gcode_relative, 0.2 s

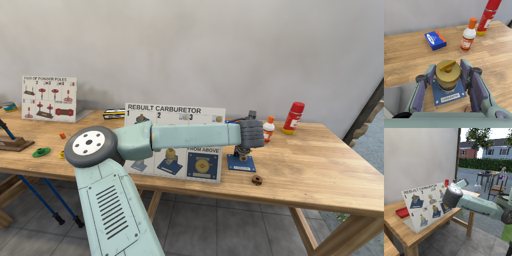R 766 -184 153, 78 -26 -57, -32 -95 0, 53. Base. Head 4 32. Camera 246 6 513, 85 6 -53, 7 -100 0

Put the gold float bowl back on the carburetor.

G91 G1 X0.0 Y-0.5 Z-1.2 A0.0 B0.0 C0.0 S44.2
